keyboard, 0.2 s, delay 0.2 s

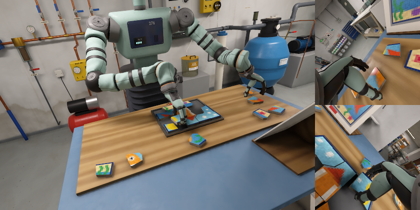R 49 374 554, -1 100 0, 37 1 -93, 48, tips 13 6 105, 18 67 106, 4 67 105. L 429 375 711, 0 100 0, -99 0 -12, 68, tips 12 2 105, 18 -79 105, 4 -80 105. Base. Camera 434, -5 48 88, 99 10 0

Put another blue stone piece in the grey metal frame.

R> d1 f3 w1 x15 L> d2 f2 w1 q1
